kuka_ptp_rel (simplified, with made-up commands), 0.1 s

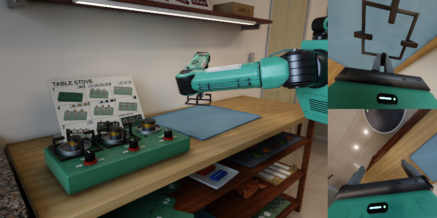R joints 116 53 -80 135 -57 100 -77, 341 -198 295, 0 0 -100, 28 96 0, 110. L joints 76 42 -65 87 78 -103 3, 664 280 125, 1 -1 -100, 61 79 0, 11. Torso joints 571. Base. Camera -522 961 381, 91 -35 -24, -36 -93 0

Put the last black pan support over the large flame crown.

L: PTP_REL {A1 -0.42, A2 3.14, A3 0.52, A4 1.90, A5 1.01, A6 -0.12, A7 2.09}
L: GRIP(0.0)
